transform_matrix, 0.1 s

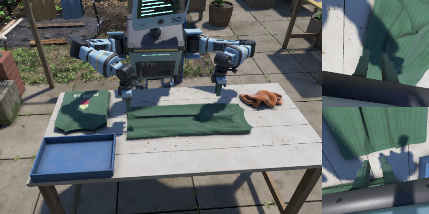R 533 -167 913, 0 0 -100, 100 1 0, 24. L 452 340 917, 1 0 -100, 100 0 1, 24. Base. Camera 1661 -63 1798, -78 5 -63, 6 100 0
right matrix: -0.011 1.000 0.000 0.533 1.000 0.011 -0.004 -0.167 -0.004 0.000 -1.000 0.913; gripper: 0.024
left matrix: 0.000 1.000 0.011 0.452 1.000 0.000 0.003 0.340 0.003 0.011 -1.000 0.917; gripper: 0.024
base: 0.000 0.000 0.000

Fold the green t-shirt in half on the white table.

right matrix: -0.011 1.000 0.000 0.534 1.000 0.011 -0.004 -0.167 -0.004 0.000 -1.000 0.913
left matrix: 0.000 1.000 0.010 0.452 1.000 0.000 0.003 0.339 0.003 0.010 -1.000 0.917
base: 0.014 -0.010 0.000
